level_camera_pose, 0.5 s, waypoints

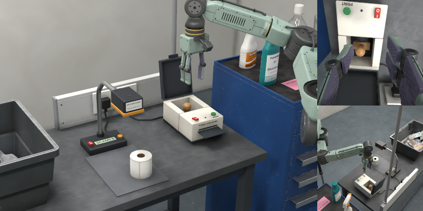R 124 702 1655, 1 100 -1, -84 0 -55, 50. Camera 932, 0 44 90, 100 -1 0
R531676664501600499416500445050

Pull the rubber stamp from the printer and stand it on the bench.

R529692681500600500412500452050
